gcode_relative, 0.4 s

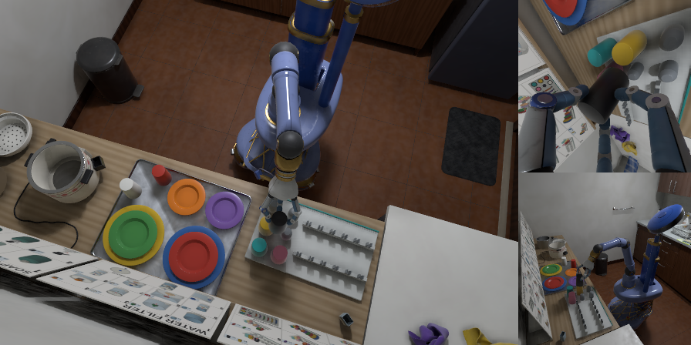R 591 189 203, 57 17 -80, -66 69 -32, 48, tips 0 -35 146, 22 13 144, -30 18 146. Base. Camera 851 232 1282, -32 -14 -94, -41 91 1

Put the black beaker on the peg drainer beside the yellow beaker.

G91 G1 X-2.8 Y28.4 Z-52.0 A0.0 B1.1 C8.1 S36.0
M100 (thumb) 0.0 -0.6 0.1
M100 (index) 2.6 1.0 -0.6
M100 (middle) -1.1 2.8 1.0
